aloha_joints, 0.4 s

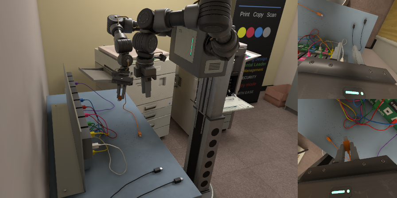R joints 93 14 -110 109 -59 -14 131, 487 -39 212, 17 21 -96, 79 -62 1, 17. L joints 126 40 -123 109 -76 27 -26, 480 321 392, -8 0 -100, 0 100 0, 32. Torso joints 918. Base. Camera 828 1154 789, -36 -83 -43, -93 37 6
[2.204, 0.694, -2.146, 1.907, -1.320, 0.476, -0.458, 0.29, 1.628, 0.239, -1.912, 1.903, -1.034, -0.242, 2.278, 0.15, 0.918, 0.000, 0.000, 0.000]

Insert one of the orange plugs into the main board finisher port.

[2.195, 0.694, -2.147, 1.907, -1.316, 0.468, -0.456, 0.29, 1.661, 0.482, -1.931, 2.026, -1.118, -0.294, 2.605, 0.00, 0.921, 0.000, 0.000, 0.000]
